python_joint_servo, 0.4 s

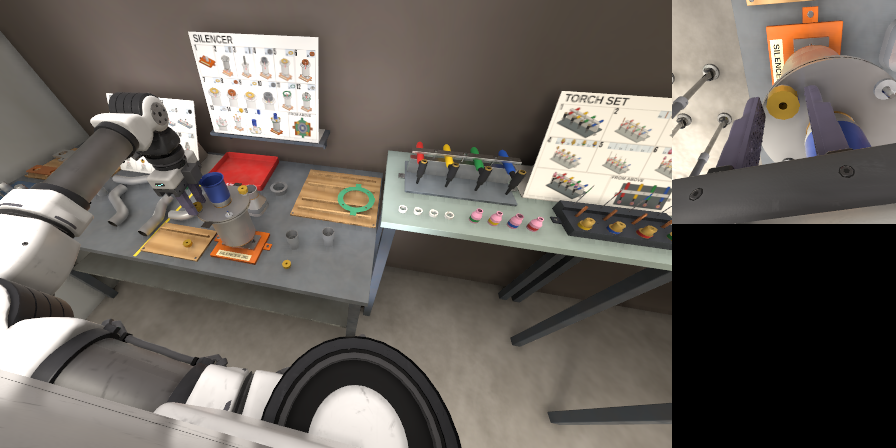R joints -95 102 84 85 79 98 90, 589 444 208, -1 1 -100, 99 16 -1, 35. Torso joints 560. Base. Head 11 49. Camera 247 16 609, 65 13 -75, 20 -98 0
arm.servo_j([-1.657, 1.776, 1.459, 1.476, 1.382, 1.709, 1.571])
arm.gripper.move(0.035)
torso.move(0.560)
base.move(0.000, 0.000, 0.000)
head.move(0.199, 0.848)

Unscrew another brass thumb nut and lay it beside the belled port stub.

arm.servo_j([-1.662, 1.776, 1.454, 1.482, 1.383, 1.703, 1.570])
arm.gripper.move(0.000)
head.move(0.198, 0.848)
